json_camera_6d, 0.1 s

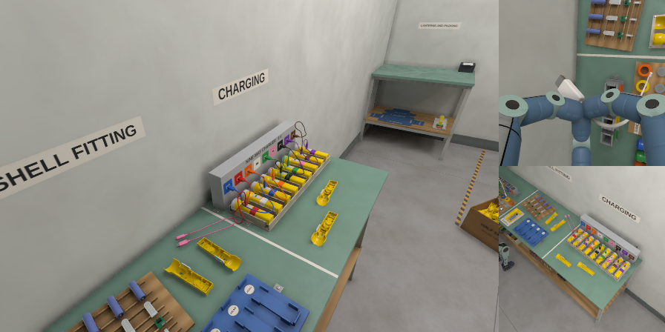R -394 138 150, -16 48 86, 36 84 -41, 0, tips 0 -7 131, 8 4 132, -7 4 133. Base. Camera 679, -4 -85 -53
{"arm": {"position": [-0.394, 0.138, 0.150], "rotation": [0.919, -0.240, 0.312, 0.357, 0.841, -0.406], "gripper": 0.000, "thumb": [0.000, -0.007, 0.131], "index": [0.008, 0.004, 0.132], "middle": [-0.007, 0.004, 0.133]}, "base": [0.000, 0.000, 0.000]}

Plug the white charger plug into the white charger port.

{"arm": {"position": [-0.394, 0.138, 0.150], "rotation": [0.919, -0.240, 0.312, 0.357, 0.841, -0.406], "gripper": 0.000, "thumb": [0.000, 0.000, 0.126], "index": [-0.004, -0.002, 0.122], "middle": [0.006, -0.004, 0.122]}, "base": [0.000, 0.000, 0.000]}
